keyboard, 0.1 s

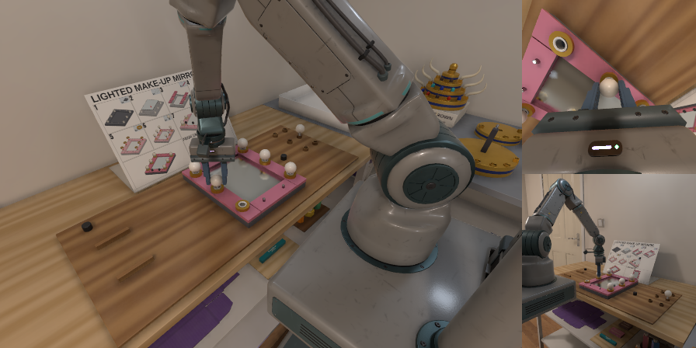R -123 460 604, -1 100 0, -100 -1 -3, 33. Base. Camera 534, 0 59 81, 100 0 0

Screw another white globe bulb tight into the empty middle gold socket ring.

> e12 x4
